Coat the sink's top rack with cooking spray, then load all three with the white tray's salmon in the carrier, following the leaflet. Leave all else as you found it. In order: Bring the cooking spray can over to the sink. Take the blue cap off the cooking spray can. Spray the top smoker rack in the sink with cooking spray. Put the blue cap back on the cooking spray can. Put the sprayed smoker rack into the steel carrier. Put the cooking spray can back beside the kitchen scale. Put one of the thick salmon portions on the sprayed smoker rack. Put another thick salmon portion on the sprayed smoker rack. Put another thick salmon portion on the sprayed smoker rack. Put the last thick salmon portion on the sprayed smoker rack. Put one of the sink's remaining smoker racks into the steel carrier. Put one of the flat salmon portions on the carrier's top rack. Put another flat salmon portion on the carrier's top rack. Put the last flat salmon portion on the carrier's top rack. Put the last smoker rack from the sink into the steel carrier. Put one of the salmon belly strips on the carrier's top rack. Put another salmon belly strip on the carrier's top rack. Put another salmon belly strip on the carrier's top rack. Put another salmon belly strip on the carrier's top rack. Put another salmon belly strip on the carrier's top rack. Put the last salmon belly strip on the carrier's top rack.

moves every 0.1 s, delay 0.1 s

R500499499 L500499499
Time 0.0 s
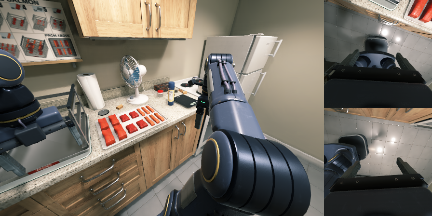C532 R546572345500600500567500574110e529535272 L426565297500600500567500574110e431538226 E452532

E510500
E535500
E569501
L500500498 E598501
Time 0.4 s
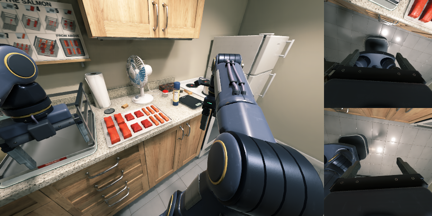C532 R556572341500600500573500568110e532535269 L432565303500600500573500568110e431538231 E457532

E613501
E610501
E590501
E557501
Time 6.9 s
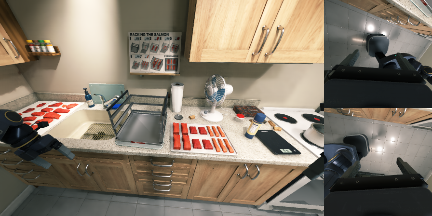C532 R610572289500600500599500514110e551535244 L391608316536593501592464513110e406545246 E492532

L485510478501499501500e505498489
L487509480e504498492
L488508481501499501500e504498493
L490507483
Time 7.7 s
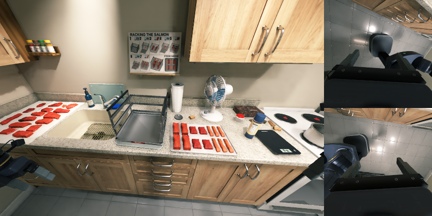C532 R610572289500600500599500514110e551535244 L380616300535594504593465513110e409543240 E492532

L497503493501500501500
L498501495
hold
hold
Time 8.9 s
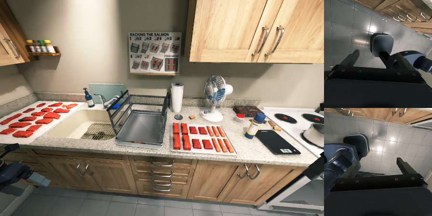C532 R610572289500600500599500514110e551535244 L379617297534594505593466513110e411542239 E492532

R521506525501514502500
R531510535501519504500
R534511540501521504500
R534514541501522502500
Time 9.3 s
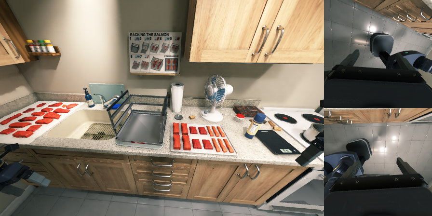C532 R618574298497600501600503496110e561535251 L379617297534594505593466513110e412542239 E492532

R533518541502524499500
R530522540502524496500
R527524539501523494500
R524527536501522492500
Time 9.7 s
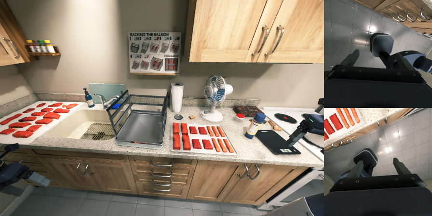C532 R632582316497600503592504462090e577539262 L379617297534594505593466513110e411542239 E492532

R522529534501521490500
R521530533500521488500
R521531533500521488500
R520531532500521488500
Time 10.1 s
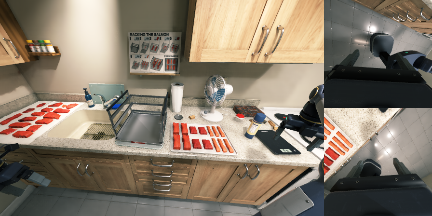C532 R642595332512599502575492434090e586544271 L379617297534594505593466513110e411542239 E492532

R520529531501521488500
R518529534502520487500
R515527536503518486500
R508523539507514483500
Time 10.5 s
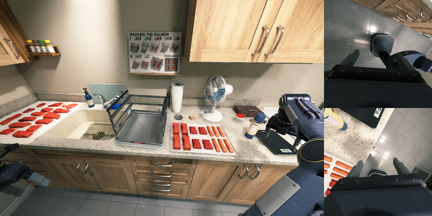C532 R651608347528596496548482414090e592551283 L379617297534594505593466513110e411542239 E492532

R501516540510509481500e497506517
R494508539512504480500
R489503539513500479500
R485498536514497480500
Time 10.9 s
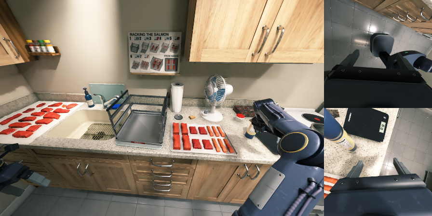C532 R652616364552585501529484406090e591555292 L379617296534594505593466513110e411542239 E492532

R483496534514495481500
R481494533514494481500
R482495532513493481500
R488497528511494484500
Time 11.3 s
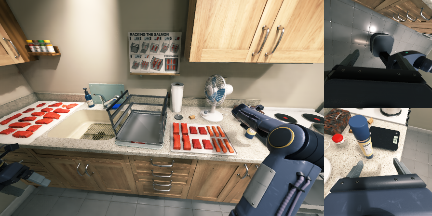C532 R645616380574565521531495405090e585553295 L379617296534594505593466513110e412542239 E492532

R497500523508496489500
R508505515504498494500
R513507508
R511505502501500499500
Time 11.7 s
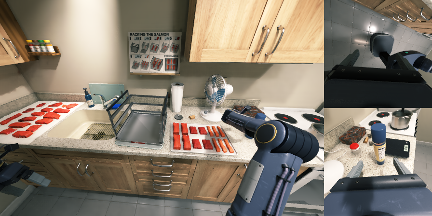C532 R643616391582548532537500407090e582555301 L379617296534594505593466513110e412542239 E492532

R504501500
hold
hold
hold
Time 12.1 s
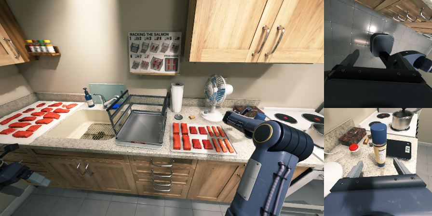C532 R646618392582547533537500407090e583557303 L379617296534594505593466513110e412542239 E492532

hold
R500499498
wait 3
R512506500
R524514502500500500490
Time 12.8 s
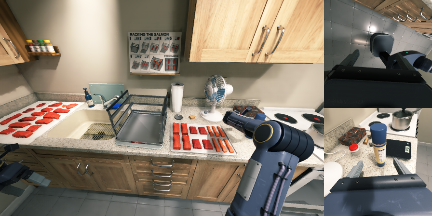C532 R645617391582547533537500407090e583556303 L379617296534594505593466513110e412542239 E492532

R531518505
R531518507e515521512
R530517508
R527515508
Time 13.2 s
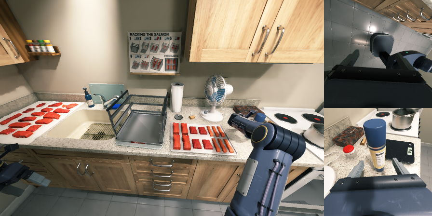C532 R658625394582547532537500407080e588563307 L379617296534594505593466513110e411542239 E492532

R522512508
R517508506
R516507505
R514507504
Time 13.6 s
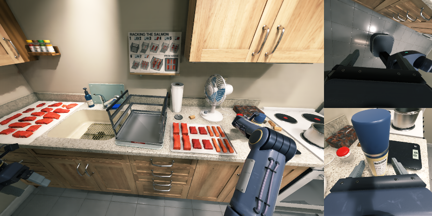C532 R668631398582547532537500407080e592572312 L379617296534594505593466513110e411542239 E492532

R508504502
hold
hold
R500499499500500500460
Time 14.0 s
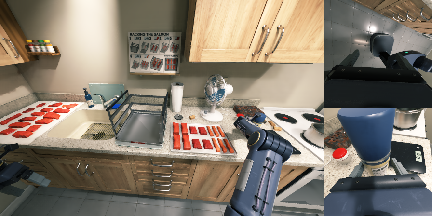C532 R672633399582547533537500407080e594576314 L379617296534594505593466513110e411542239 E492532

R500499499500500500460
R500499499500500500460
hold
R499499499500500500460
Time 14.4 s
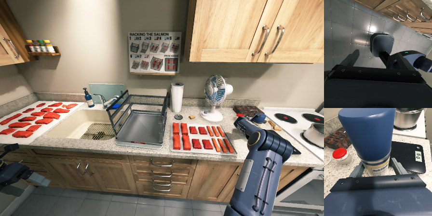C532 R672633399582547533537500407071e594576314 L379617296534594505593466513110e411542239 E492532

R499499499500500500460
R500499499500500500460
R500499499501500500490
R500499499501500500490
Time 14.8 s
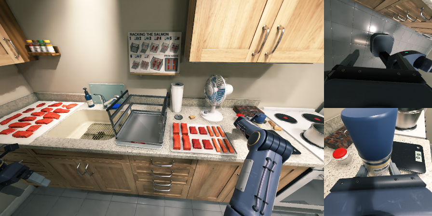C532 R672633399582547532537500407053e594576314 L379617296534594505593466513110e412542239 E492532

R500499499500500500490
hold
hold
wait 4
R500485499
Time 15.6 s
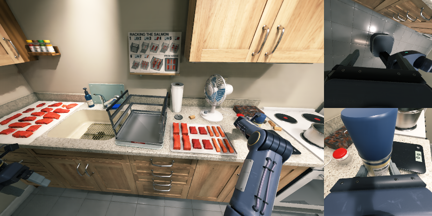C532 R672633399582547533537500407053e594576314 L379617296534594505593466513110e412542239 E492532

R499471499
R495462496500500501500
R490466489500501502500
R478477478499503505500
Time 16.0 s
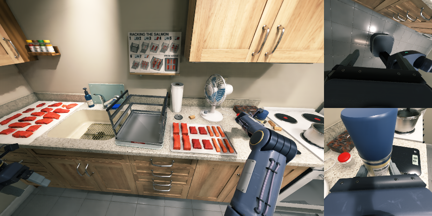C532 R671623398582548532537500407053e593572311 L379617296534594505593466513110e411542239 E492532

R467489468498505507500
R462497464498506508500
R460500462498506509500e492473472
R459501462498506510500
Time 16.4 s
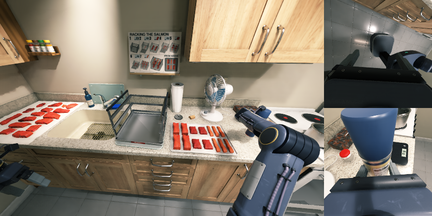C532 R659617387579555527531501405053e588559301 L379617296534594505593466513110e412542239 E492532

R461501461498506510500
R459501461497506510500
R460501462497506509500
R459501462498506509500
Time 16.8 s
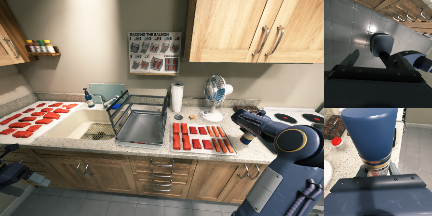C532 R641618371572567519523502403053e585549289 L379618296534594505593466513110e411542239 E492532

R460501462498505509500
R459500461497506510500
R461500463497506509500
R465501467498505508500
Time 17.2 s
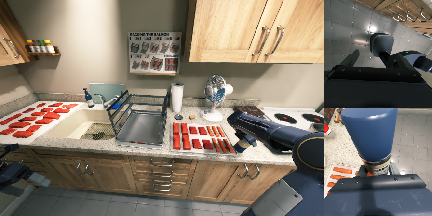C532 R624618354564576511515502401053e580542276 L379618297534594505593466513110e411542239 E492532

R472501473498504507500
R484500484
R495500494
hold
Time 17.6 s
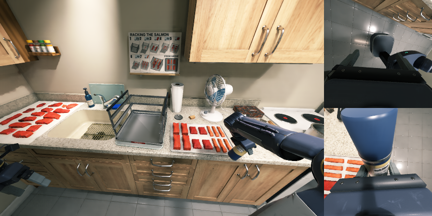C532 R612619344557582506510500400053e578540268 L379618297534594505593466513110e411542239 E492532

hold
R500499499
hold
B500502500
B502507498
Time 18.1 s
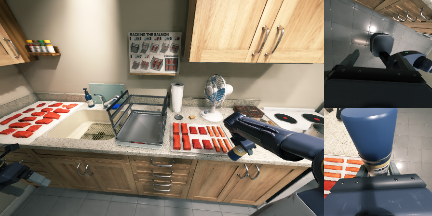C532 R612619343557582506510500400053e578540268 L379618297534594505593466513110e411542239 E492532

B504514496
B505521495
B507528494
B509535492
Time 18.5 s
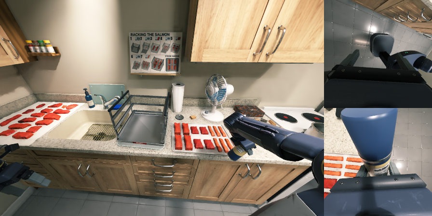C532 R612619343557582506510500400053e577540268 L379617297534594505593466513110e411542239 E492532

B510542490
B512547489
B514553487
B515557486
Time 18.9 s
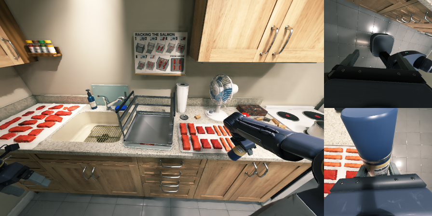C532 R612619343557582506510500400053e577540268 L379617297534594505593466513110e411542239 E492532

B516562485
B516564485
B517567484
B518568483
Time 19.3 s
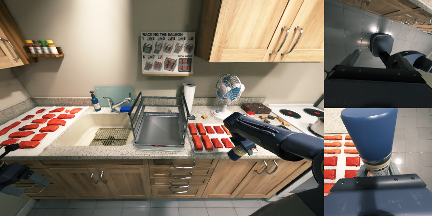C532 R612619343557582506510500400053e578540268 L379618297534594505593466513110e411542239 E492532

B518569483
B517568484
B517569484
B517567484
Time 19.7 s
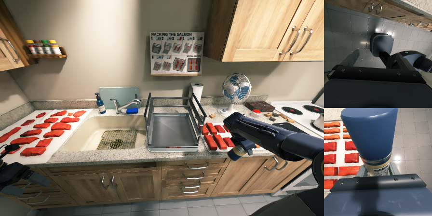C532 R612619343557582506510500400053e578540268 L379618297534594505593466513110e411542239 E492532

B517564484
B516559486
B514555487
B513551488
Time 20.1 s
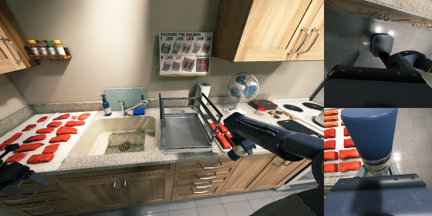C532 R612619343557582506510500400053e578540268 L379618297534594505593466513110e412542239 E492532

B512546489
B510541490
B508534492
B506526494
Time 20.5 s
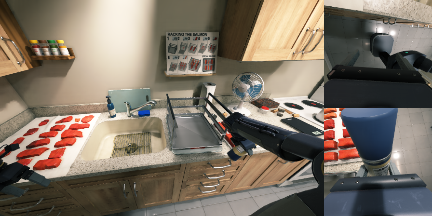C532 R612619343557582506510500400053e578540268 L379618297534594505593466513110e412542239 E492532

B505519495
B503512497
B501505499
hold
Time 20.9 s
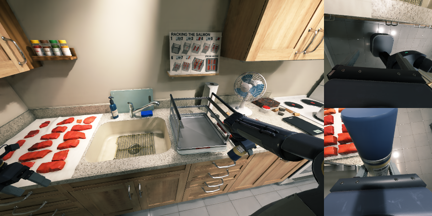C532 R612619343557582506510500400053e578540268 L379618297534594505593466513110e412542239 E492532

hold
hold
hold
R487495499499494497500 L500499499500500500465
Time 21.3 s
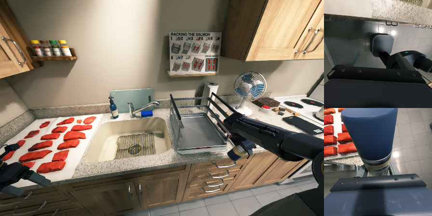C532 R612619343557582506510500400053e578540268 L379618297534594505593466513110e411542239 E492532

R473492499498487495500
R462489499498482493500
R456487499498480492500
R452487499497478491500
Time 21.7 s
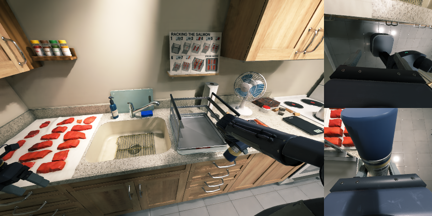C532 R602616343561578514526497404053e577539264 L379617297534594505593466513090e411542239 E492532

R453487500497478491500 L501500501501500499500
R453487500497478491500 L502500512506500497500
R450487500497478491500 L503501525511501494500
R450487500497478491500 L504501535515502491500
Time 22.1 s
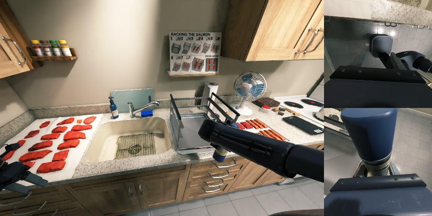C532 R580611344564570532556487418053e576538261 L379618299536593508592464512075e410542239 E492532

R451487500497478491500 L504501542518502489500
R451487500496478490500 L505501545520502489500
R451488500496478491500 L506500544520502489500
R451488500497478492500 L509499544520502489500
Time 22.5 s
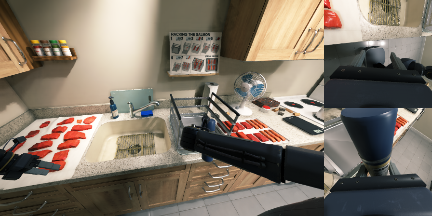C532 R558605344560563550577473442053e576539265 L381619317550582529586449498075e399549241 E492532

R451488500497478491500 L512499544520504490500e471525505
R451488500497478491500 L516497543520506492500e472527507
R450488500497478491500 L520496543520507492500
R451490502497478490500 L527495541520509494500
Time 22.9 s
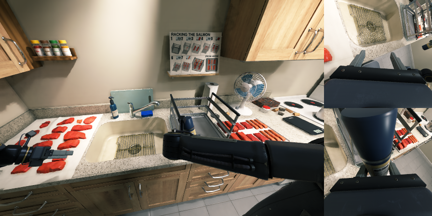C532 R536600344548558565587460472053e573539272 L386618336563562547576440476075e387560244 E492532

R453493505496479490500 L532495538519511496500
R454495509496479489500 L535494536518512498500
R456499513495479488500e481506532 L537494533517513499500
R459503518495481487500 L537495530516513500500
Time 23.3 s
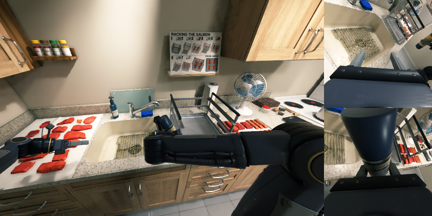C532 R514597346534556576583445503053e566539283 L398617354575543550566446448075e378571253 E492532

R462507523495482486500 L536495529516512500500
R465512528494482484500 L537495528516512500500
R469516533494484483500 L536495528516512500500
R473519538494485482500 L534497529516512499500
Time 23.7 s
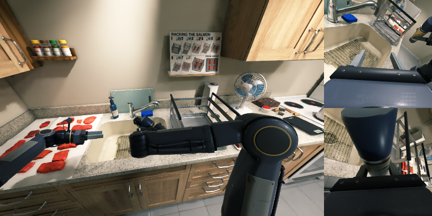C532 R497600356525556579564430530053e556544297 L414615367584531543553461425075e375582265 E492532

R476522541494486482500 L529501530515512497500
R478524543494488482500 L513510528513511492500
R480524543494488482500e472528530 L497519525510509487500
R480523543494488482500 L496522521507506486500
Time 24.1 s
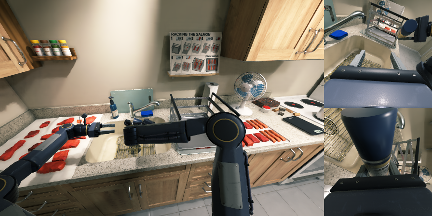C532 R485610374525557578535420548053e543553311 L425616380593517533536477410075e377597283 E492532

R480523544494488482500 L505519518505504488500
R481522543495488482500 L518510513502502493500
R481522542495488482500 L527504510
R485518534496490485500 L531499507
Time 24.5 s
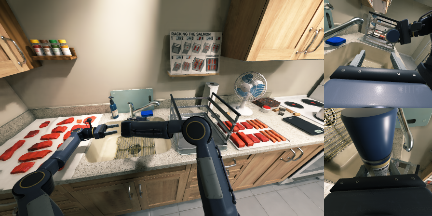C532 R475621393527558577502420560053e530566321 L427625388596499527526479406075e383614296 E492532

R489513526497492489500 L529498506
R494507515499495494500 L527498506
R499501505 L524498505
L522498504
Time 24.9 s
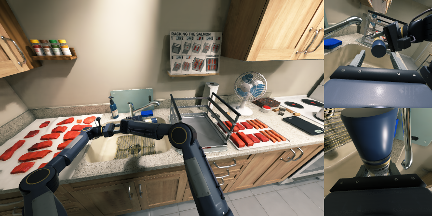C532 R470628405528557577481424563053e521576324 L439625392596499527526479406075e386613299 E492532

L522498504
L521499505
L519499504500500500460
L513499502500500500460
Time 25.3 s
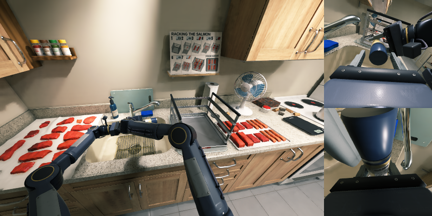C532 R470628405528557578481424562053e521575324 L448624395596499527526479406075e388613301 E492532

L505499500500500500460
L503499499500499500460
L501499499500499500460
L501499499501500500490
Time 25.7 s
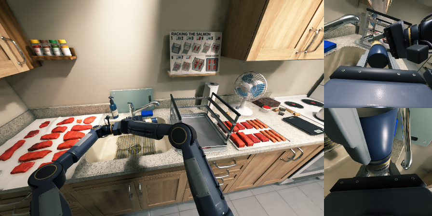C532 R470628405528557578481424562053e521575324 L451624395596499527526478406050e389613302 E492532

L501499500500500500490
L501499500500499500490
hold
L501499499
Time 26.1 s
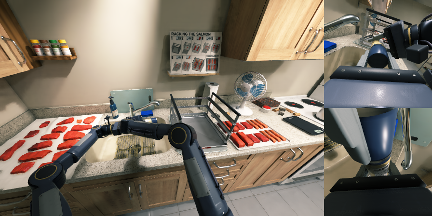C532 R470628405528557578481424562053e521575324 L451624395596498526525478406050e389613302 E492532

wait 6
R502498498
hold
hold
hold
R502499499500500500510
R501499499500500500504e501505503
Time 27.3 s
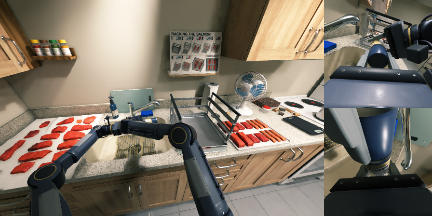C532 R470628405528556578481424562053e521575324 L451624395596498526525479406050e389613302 E492532

hold
hold
hold
R502499499
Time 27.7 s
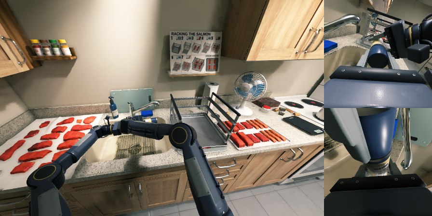C532 R470628405528556578481424562057e522576325 L451625395596499527526479406050e389613302 E492532

L502498499495501498500
L502498499485501495500
L501498499476500493500
L501498499469500491500
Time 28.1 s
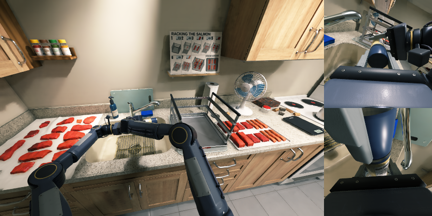C532 R470628405528556578481424562057e522576325 L451625395596499527524463410050e389612302 E492532

L501498499466500490500
L502498499465501489500
L502498499464501489500
L501498499464500490500
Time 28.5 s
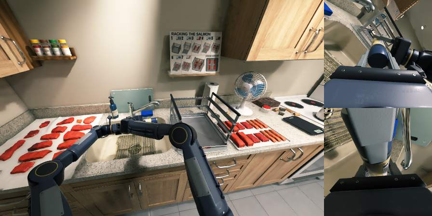C532 R470628405528556578481424562057e522576325 L451624396596499527515420442050e390609303 E492532

L501498498468500491500
L501499498473501492500
L502499499481501494500
L502498499491500497500
